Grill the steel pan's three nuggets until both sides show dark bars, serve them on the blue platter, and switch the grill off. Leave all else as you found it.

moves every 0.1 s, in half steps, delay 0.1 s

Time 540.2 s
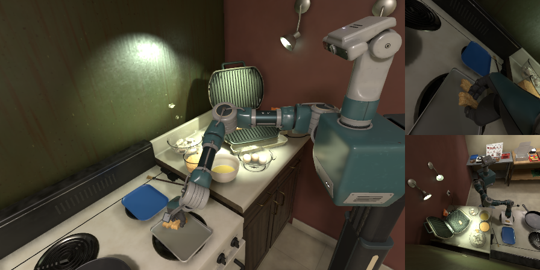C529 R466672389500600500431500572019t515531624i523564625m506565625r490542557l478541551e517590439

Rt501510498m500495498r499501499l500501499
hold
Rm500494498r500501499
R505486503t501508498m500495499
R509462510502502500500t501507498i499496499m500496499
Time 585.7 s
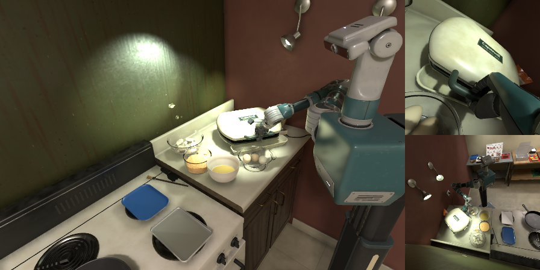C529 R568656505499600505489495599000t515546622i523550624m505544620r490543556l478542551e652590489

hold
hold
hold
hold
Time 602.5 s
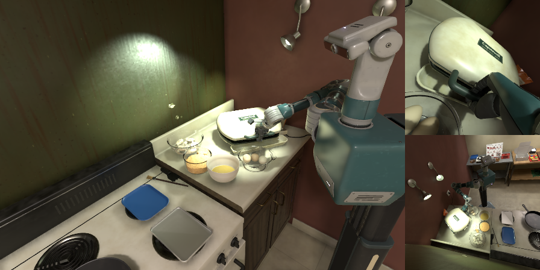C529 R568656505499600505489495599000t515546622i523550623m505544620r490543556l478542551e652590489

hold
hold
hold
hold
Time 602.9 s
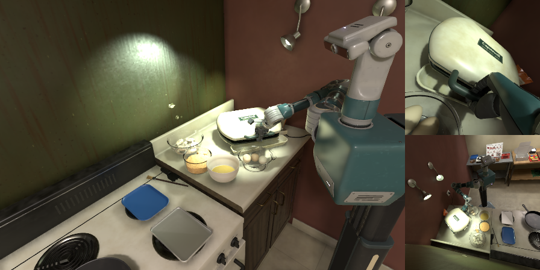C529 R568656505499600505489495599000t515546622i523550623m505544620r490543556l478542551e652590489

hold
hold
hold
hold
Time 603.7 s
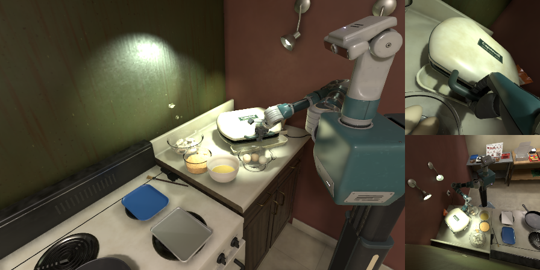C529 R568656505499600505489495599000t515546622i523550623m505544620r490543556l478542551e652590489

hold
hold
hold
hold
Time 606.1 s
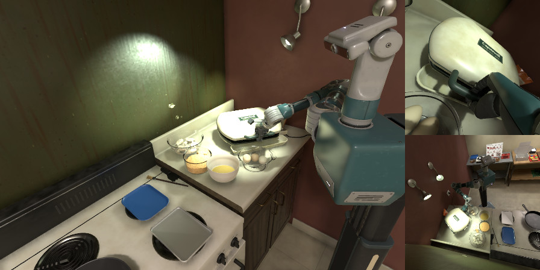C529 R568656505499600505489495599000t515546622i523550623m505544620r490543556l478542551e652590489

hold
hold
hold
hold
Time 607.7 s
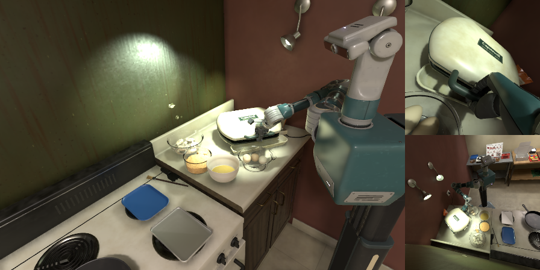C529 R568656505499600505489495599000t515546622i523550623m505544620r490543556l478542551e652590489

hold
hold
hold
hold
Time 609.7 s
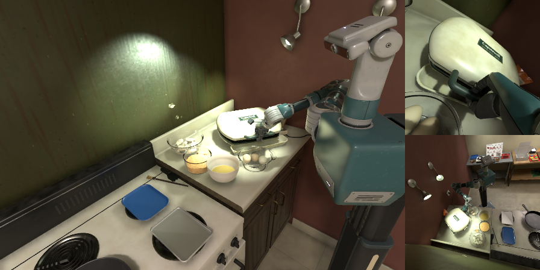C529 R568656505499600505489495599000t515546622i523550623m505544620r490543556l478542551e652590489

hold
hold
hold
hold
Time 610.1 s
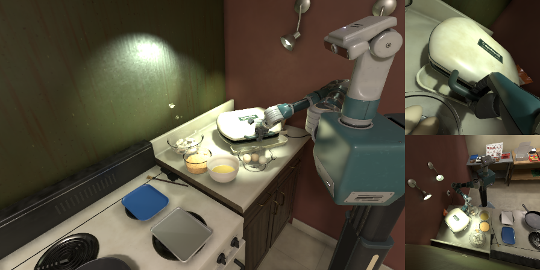C529 R568656505499600505489495599000t515546622i523550623m505544620r490543556l478542551e652590489

hold
hold
hold
hold
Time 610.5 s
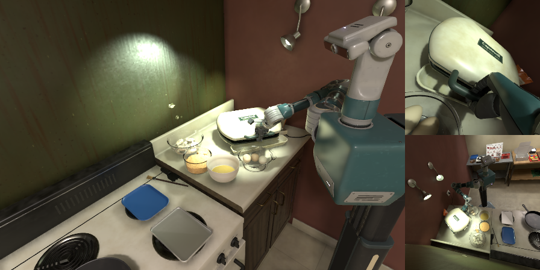C529 R568656505499600505489495599000t515546622i523550623m505544620r490543556l478542551e652590489

hold
hold
hold
hold
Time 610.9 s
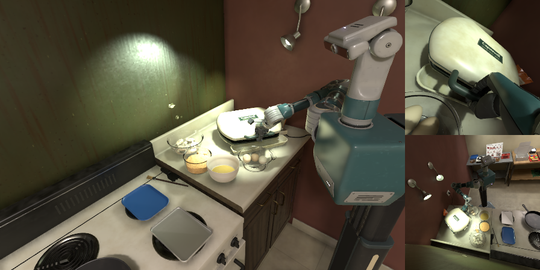C529 R568656505499600505489495599000t515546622i523550623m505544620r490543556l478542551e652590489

hold
hold
hold
hold
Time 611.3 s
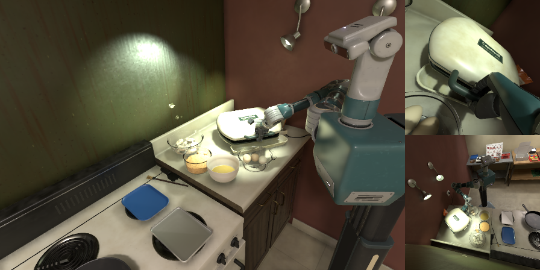C529 R568656505499600505489495599000t515546622i523550623m505544620r490543556l478542551e652590489

hold
hold
hold
hold
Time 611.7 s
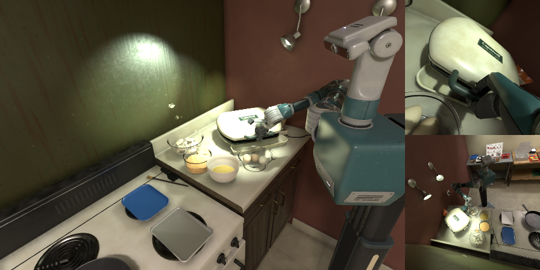C529 R568656505499600505489495599000t515546622i523550623m505544620r490543556l478542551e652590489

hold
hold
hold
hold
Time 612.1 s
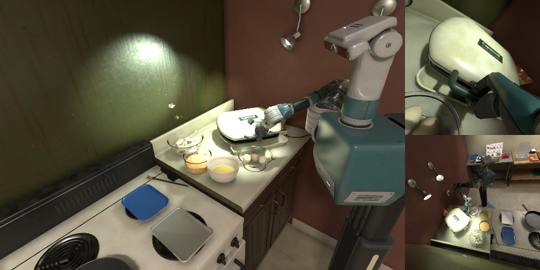C529 R568656505499600505489495599000t515546622i523550623m505544620r490543556l478542551e652590489

hold
hold
hold
hold
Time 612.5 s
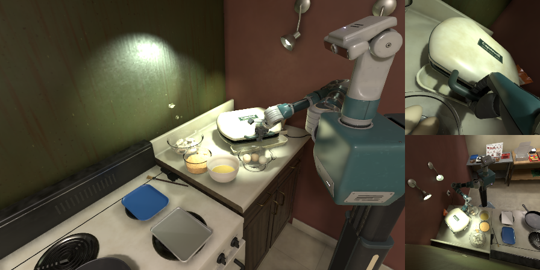C529 R568656505499600505489495599000t515546622i523550623m505544620r490543556l478542551e652590489

hold
hold
hold
hold
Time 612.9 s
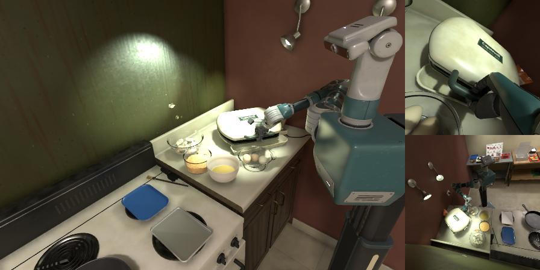C529 R568656505499600505489495599000t515546622i523550623m505544620r490543556l478542551e652590489

hold
hold
hold
hold
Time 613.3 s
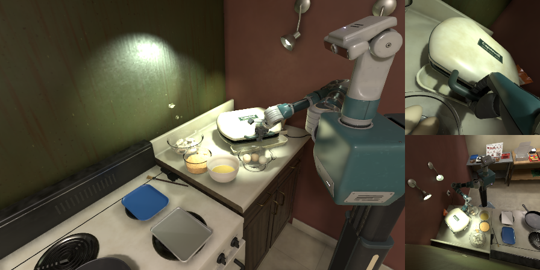C529 R568656505499600505489495599000t515546622i523550623m505544620r490543556l478542551e652590489

hold
hold
hold
hold
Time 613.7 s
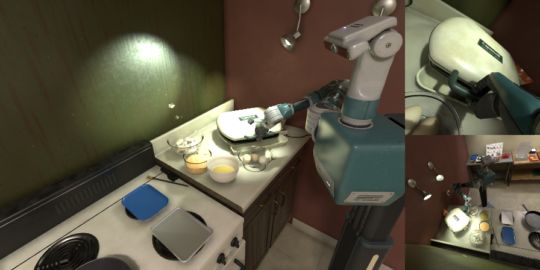C529 R568656505499600505489495599000t515546622i523550623m505544620r490543556l478542551e652590489

hold
hold
hold
hold
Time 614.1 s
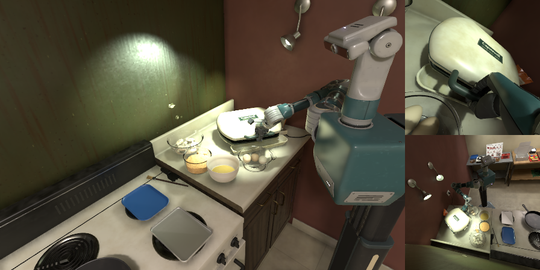C529 R568656505499600505489495599000t515546622i523550623m505544620r490543556l478542551e652590489

hold
hold
hold
hold
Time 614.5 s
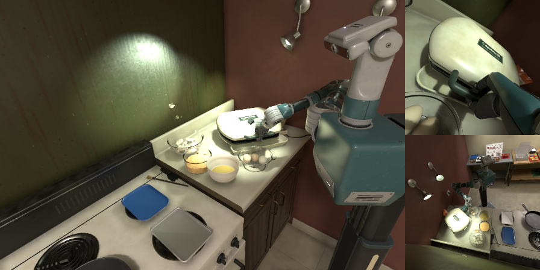C529 R568656505499600505489495599000t515546622i523550623m505544620r490543556l478542551e652590489

hold
hold
hold
hold
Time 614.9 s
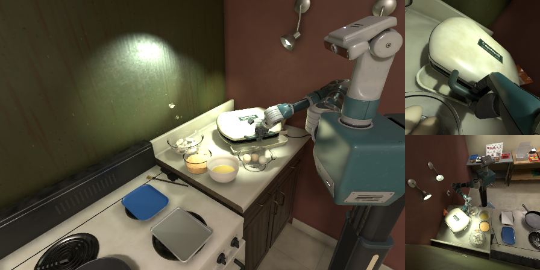C529 R568656505499600505489495599000t515546622i523550623m505544620r490543556l478542551e652590489

hold
hold
hold
hold
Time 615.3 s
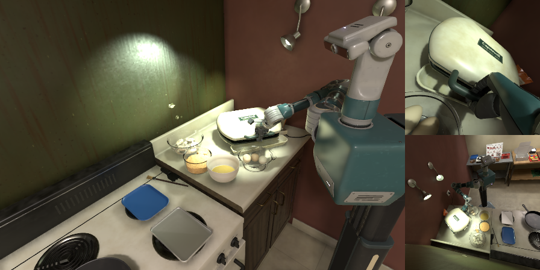C529 R568656505499600505489495599000t515546622i523550623m505544620r490543556l478542551e652590489

hold
hold
hold
hold
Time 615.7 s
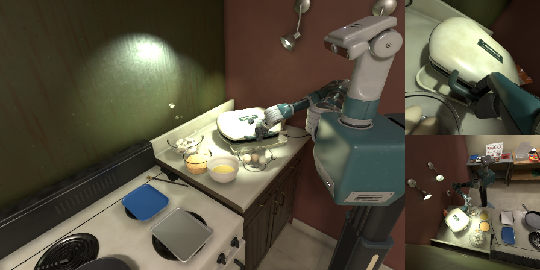C529 R568656505499600505489495599000t515546622i523550623m505544620r490543556l478542551e652590489

hold
hold
hold
hold
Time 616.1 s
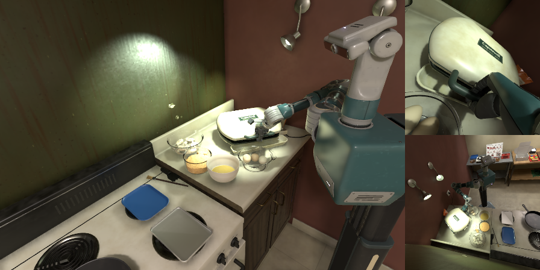C529 R568656505499600505489495599000t515546622i523550623m505544620r490543556l478542551e652590489

hold
hold
hold
hold
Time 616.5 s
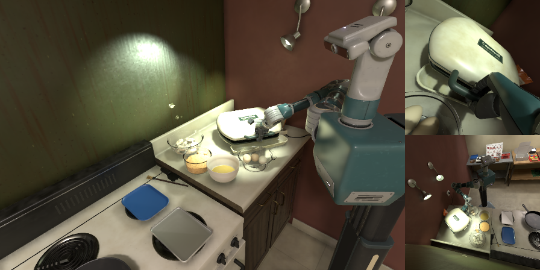C529 R568656505499600505489495599000t515546622i523550623m505544620r490543556l478542551e652590489

hold
hold
hold
hold
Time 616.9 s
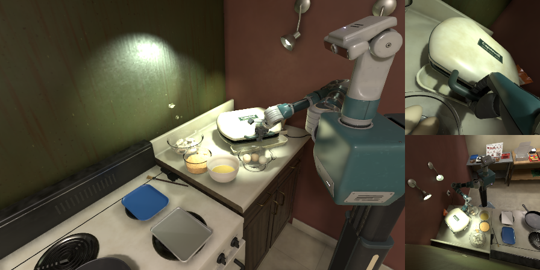C529 R568656505499600505489495599000t515546622i523550623m505544620r490543556l478542551e652590489

hold
hold
hold
hold
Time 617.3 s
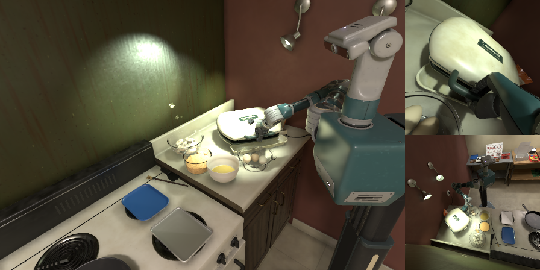C529 R568656505499600505489495599000t515546622i523550623m505544620r490543556l478542551e652590489

hold
hold
hold
hold
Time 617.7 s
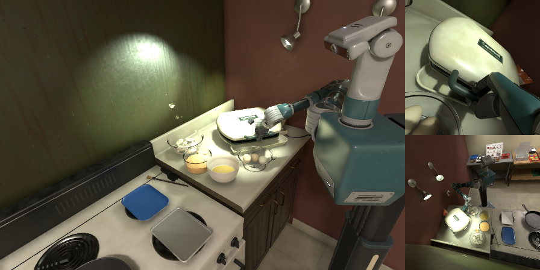C529 R568656505499600505489495599000t515546622i523550623m505544620r490543556l478542551e652590489

hold
hold
hold
hold
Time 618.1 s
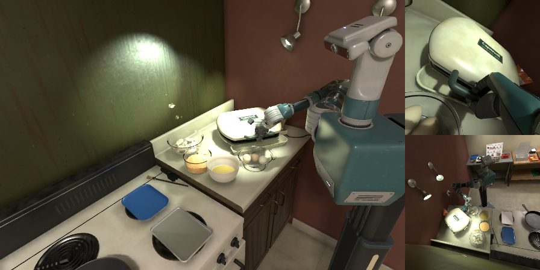C529 R568656505499600505489495599000t515546622i523550623m505544620r490543556l478542551e652590489

hold
hold
hold
hold
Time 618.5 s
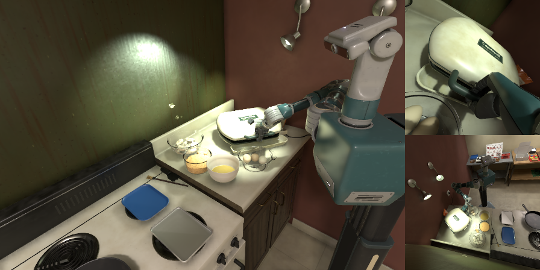C529 R568656505499600505489495599000t515546622i523550623m505544620r490543556l478542551e652590489

hold
hold
hold
hold
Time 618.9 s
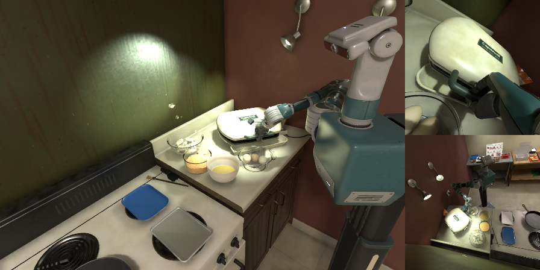C529 R568656505499600505489495599000t515546622i523550623m505544620r490543556l478542551e652590489

hold
hold
hold
hold
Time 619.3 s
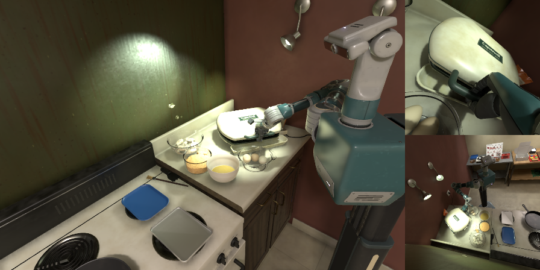C529 R568656505499600505489495599000t515546622i523550623m505544620r490543556l478542551e652590489

hold
hold
hold
hold
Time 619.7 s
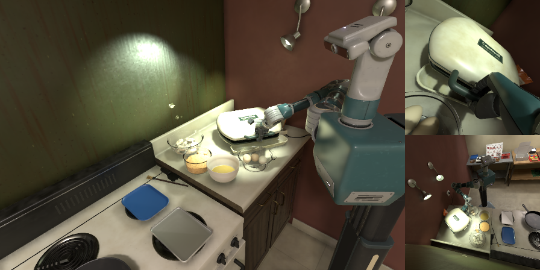C529 R568656505499600505489495599000t515546622i523550623m505544620r490543556l478542551e652590489

hold
hold
hold
hold
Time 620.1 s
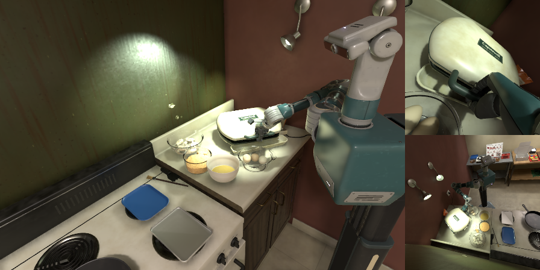C529 R568656505499600505489495599000t515546622i523550623m505544620r490543556l478542551e652590489

hold
hold
hold
hold
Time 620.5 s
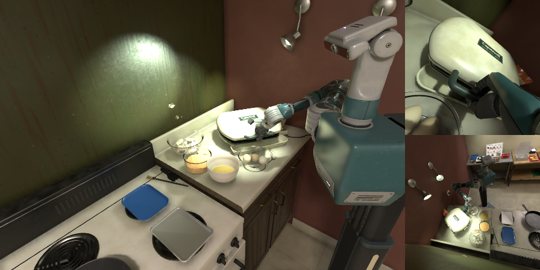C529 R568656505499600505489495599000t515546622i523550623m505544620r490543556l478542551e652590489

hold
hold
hold
hold
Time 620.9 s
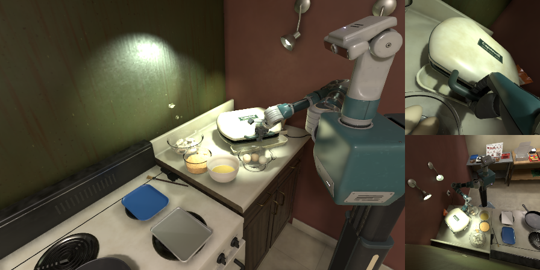C529 R568656505499600505489495599000t515546622i523550623m505544620r490543556l478542551e652590489

hold
hold
hold
hold
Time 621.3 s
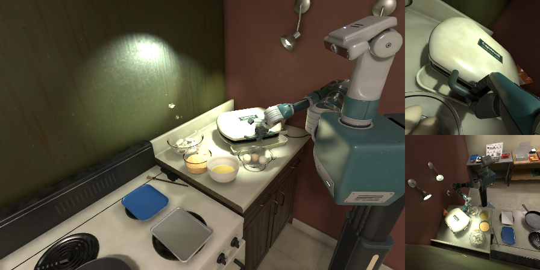C529 R568656505499600505489495599000t515546622i523550623m505544620r490543556l478542551e652590489

hold
hold
hold
hold
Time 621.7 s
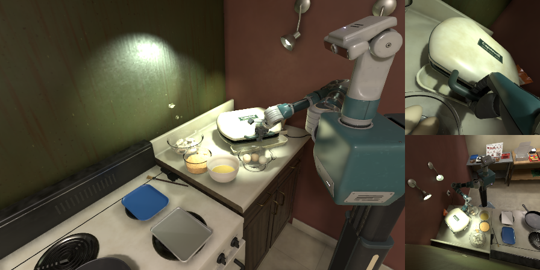C529 R568656505499600505489495599000t515546622i523550623m505544620r490543556l478542551e652590489

hold
hold
hold
hold
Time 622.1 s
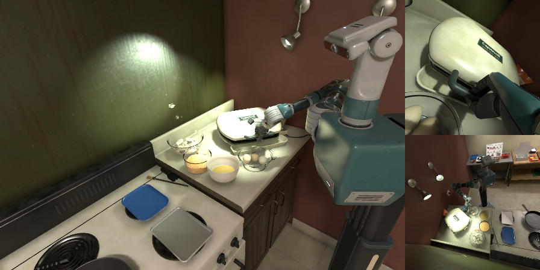C529 R568656505499600505489495599000t515546622i523550623m505544620r490543556l478542551e652590489

hold
hold
hold
hold
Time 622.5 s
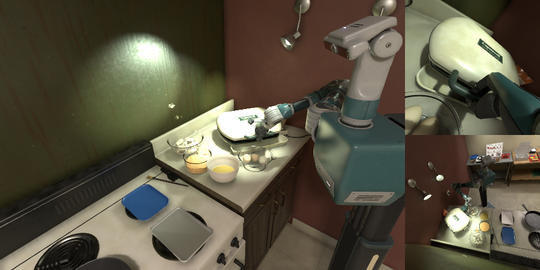C529 R568656505499600505489495599000t515546622i523550623m505544620r490543556l478542551e652590489

hold
hold
hold
hold
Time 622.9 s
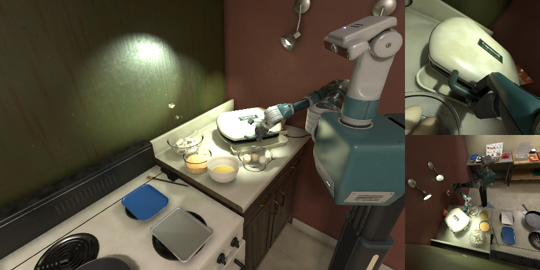C529 R568656505499600505489495599000t515546622i523550623m505544620r490543556l478542551e652590489

hold
hold
hold
hold
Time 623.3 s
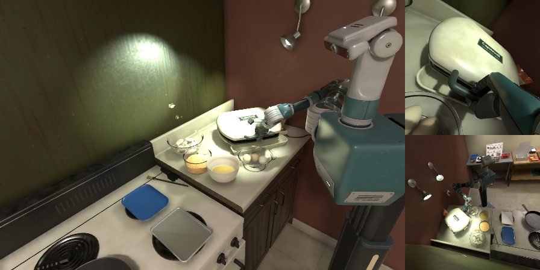C529 R568656505499600505489495599000t515546622i523550623m505544620r490543556l478542551e652590489

hold
hold
hold
hold
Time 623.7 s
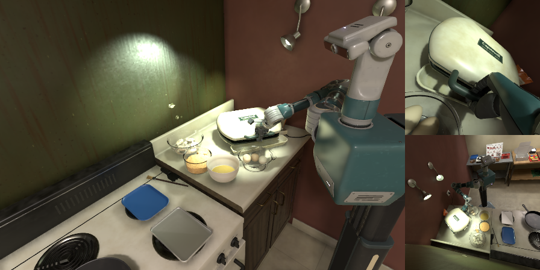C529 R568656505499600505489495599000t515546622i523550623m505544620r490543556l478542551e652590489

hold
hold
hold
hold
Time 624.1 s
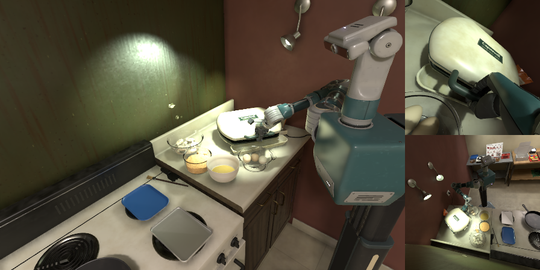C529 R568656505499600505489495599000t515546622i523550623m505544620r490543556l478542551e652590489

hold
hold
hold
hold
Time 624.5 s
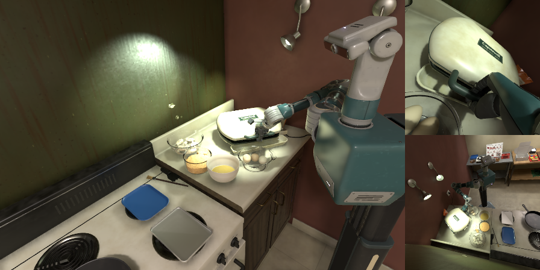C529 R568656505499600505489495599000t515546622i523550623m505544620r490543556l478542551e652590489

hold
hold
hold
hold
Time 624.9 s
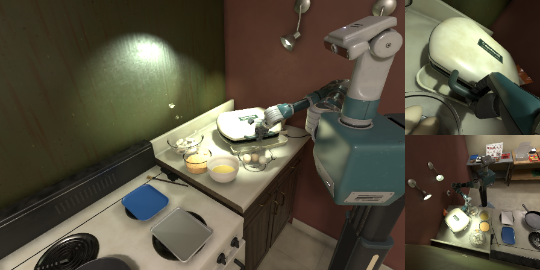C529 R568656505499600505489495599000t515546622i523550623m505544620r490543556l478542551e652590489

hold
hold
hold
hold
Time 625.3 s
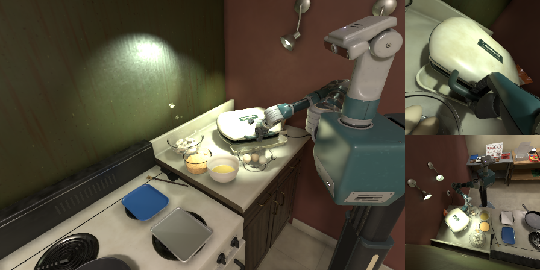C529 R568656505499600505489495599000t515546622i523550623m505544620r490543556l478542551e652590489

hold
hold
hold
hold
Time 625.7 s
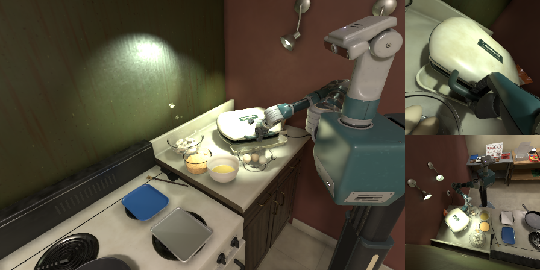C529 R568656505499600505489495599000t515546622i523550623m505544620r490543556l478542551e652590489

hold
hold
hold
hold
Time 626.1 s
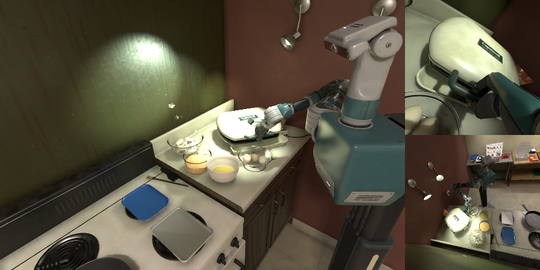C529 R568656505499600505489495599000t515546622i523550623m505544620r490543556l478542551e652590489

hold
hold
hold
hold
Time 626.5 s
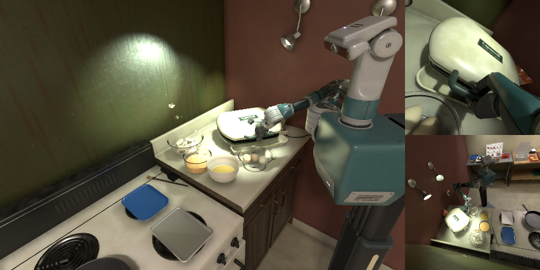C529 R568656505499600505489495599000t515546622i523550623m505544620r490543556l478542551e652590489

hold
hold
hold
hold
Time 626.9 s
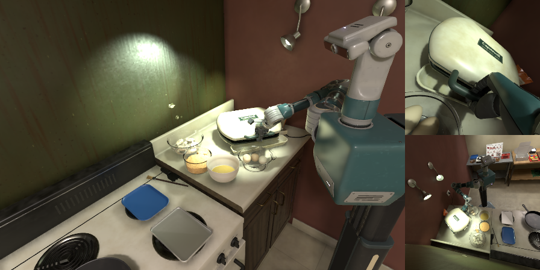C529 R568656505499600505489495599000t515546622i523550623m505544620r490543556l478542551e652590489

hold
hold
hold
hold
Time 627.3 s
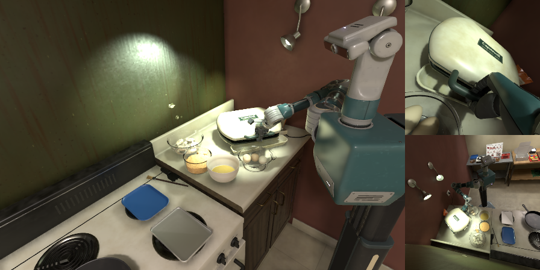C529 R568656505499600505489495599000t515546622i523550623m505544620r490543556l478542551e652590489

hold
hold
hold
hold
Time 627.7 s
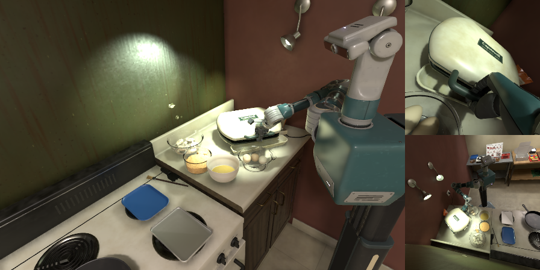C529 R568656505499600505489495599000t515546622i523550623m505544620r490543556l478542551e652590489

hold
hold
hold
hold
